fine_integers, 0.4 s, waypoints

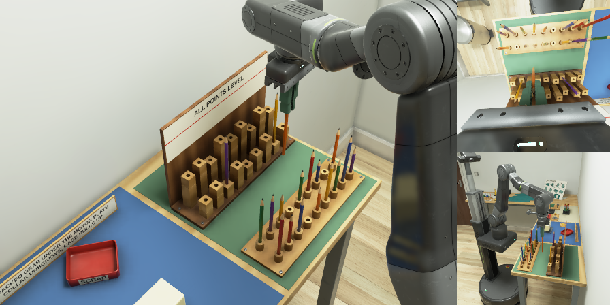R 562 -154 213, -1 0 -100, -23 97 0, 6. Base. Camera -34 456 890, 57 -44 -69, -61 -79 -1
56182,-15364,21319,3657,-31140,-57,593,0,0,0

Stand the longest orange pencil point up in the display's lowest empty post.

61127,-9398,20253,3659,-31182,-105,0,-11,-6,0
